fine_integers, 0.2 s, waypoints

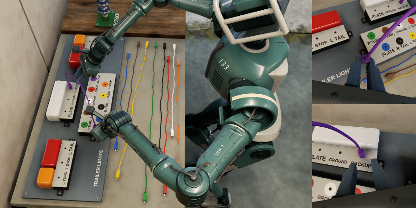R 687 -77 98, 61 21 -77, 35 -94 2, 28. L 551 204 167, 49 -34 -80, -57 -82 -1, 12. Base. Camera 314 802 1214, 2 -56 -83, -100 -5 0
68694,-7699,9818,-28120,-5200,-10311,2765,55083,20425,16672,26890,-8507,8916,1172,0,0,0

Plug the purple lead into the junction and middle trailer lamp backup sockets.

67301,-9165,12716,-28845,-6742,-9071,3091,55091,20448,16671,26896,-8502,8917,0,-1,0,0
